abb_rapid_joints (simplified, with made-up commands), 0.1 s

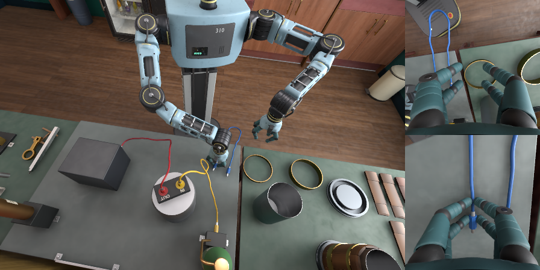R joints 63 9 -90 67 69 -75 4, 479 -2 19, -3 3 -100, 56 83 1, 2, tips 18 -8 133, 19 10 133, -19 13 131, -19 -12 130. L joints 89 53 -101 109 86 -79 -61, 447 202 160, -1 0 -100, 47 88 -1, 34, tips 18 25 131, 19 -25 131, -19 -25 131, -19 25 131. Torso joints 740. Base. Camera 823 -171 846, -52 13 -85, 17 98 4
T_ROB_R: MoveAbsJ [63.4,9.1,-90.2,66.9,69.1,-75.2,4.1], v10, fine, tool0;
T_ROB_R: g_MoveTo 1.6;
T_ROB_R: Set_thumb [18.2,-8.2,132.6];
T_ROB_R: Set_index [18.6,9.6,132.8];
T_ROB_R: Set_middle [-18.6,13.3,130.6];
T_ROB_R: Set_ring [-18.6,-12.4,130.5];
T_ROB_L: MoveAbsJ [89.0,52.6,-100.7,109.2,85.9,-79.3,-61.3], v10, fine, tool0;
T_ROB_L: g_MoveTo 34.2;
T_ROB_L: Set_thumb [18.5,25.2,130.8];
T_ROB_L: Set_index [18.6,-25.2,131.1];
T_ROB_L: Set_middle [-18.6,-25.1,130.9];
T_ROB_L: Set_ring [-18.6,25.2,131.0];
Set_torso [740.2];
Set_base [0.0,0.0,0.0];

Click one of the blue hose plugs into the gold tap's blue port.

T_ROB_R: MoveAbsJ [66.7,11.5,-87.9,73.3,70.6,-80.2,6.5], v300, fine, tool0;
T_ROB_R: g_MoveTo 0.0;
T_ROB_R: Set_thumb [18.2,21.7,112.9];
T_ROB_R: Set_index [18.6,-32.0,101.0];
T_ROB_R: Set_middle [-18.6,-24.1,104.9];
T_ROB_R: Set_ring [-18.6,24.6,104.8];
T_ROB_L: g_MoveTo 34.7;
T_ROB_L: Set_thumb [18.5,25.1,130.7];
T_ROB_L: Set_index [18.6,-25.3,131.0];
T_ROB_L: Set_middle [-18.6,-25.5,130.5];
T_ROB_L: Set_ring [-18.6,25.6,130.6];
